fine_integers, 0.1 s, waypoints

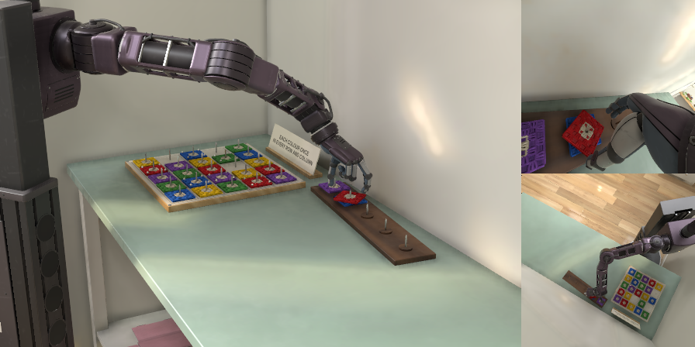R 311 -648 62, 1 0 -100, -4 -100 0, 69, tips 13 -2 104, 20 80 105, 6 80 105, -9 34 55, -18 33 50. Base. Camera -1325 -1217 717, 85 41 -34, 43 -90 -1
31124,-64793,6230,-31389,655,-90,6908,1259,-171,10445,1966,8003,10530,554,7991,10508,-857,3377,5527,-1826,3294,4959,0,0,0

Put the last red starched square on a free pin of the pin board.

31118,-64775,5022,-31391,643,-96,6888,1266,-231,10443,1960,7972,10522,551,7972,10508,-862,3374,5516,-1804,3292,4971,-22,-31,-3
